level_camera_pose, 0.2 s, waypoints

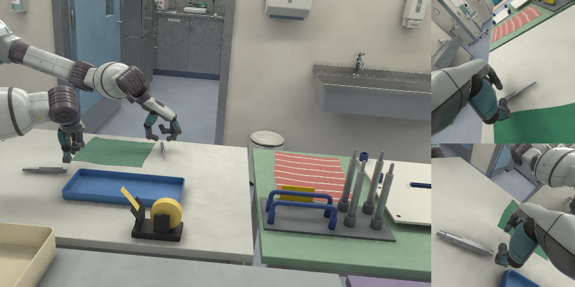R -427 600 1222, 0 100 0, -2 0 100, 19, tips 24 30 133, 25 86 135, 9 54 93. L -155 602 1425, 0 100 0, -98 0 -17, 14, tips 24 -34 133, 26 -82 135, 8 -54 93. Base. Camera 1459, 3 39 92, 100 -8 0
R393650556500600500498500600019t500500500i500500500m500500500 L461650606500600500402500483014t500500500i500500500m500500500 B500500500

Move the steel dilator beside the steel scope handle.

R393650555500600500498500600020 L461651606500600500402500483013t500501500i500501500m500500501
